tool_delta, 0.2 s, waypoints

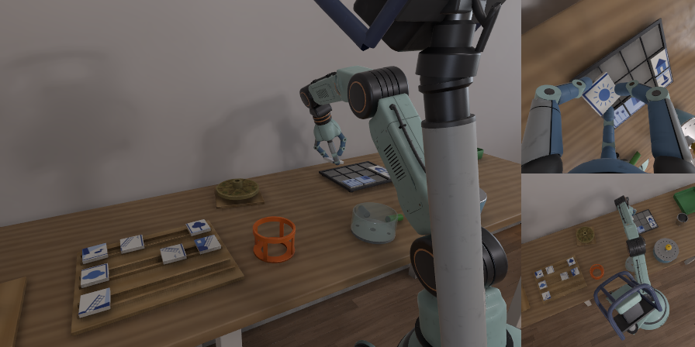R 263 400 1106, 36 92 17, 79 -21 -58, 44, tips 0 -35 147, 17 10 142, -31 19 147. Base. Camera 1260, -1 39 92, 100 2 0

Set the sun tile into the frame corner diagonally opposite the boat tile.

R495496517501500503485t500512497i500500500m511485495 B500500500
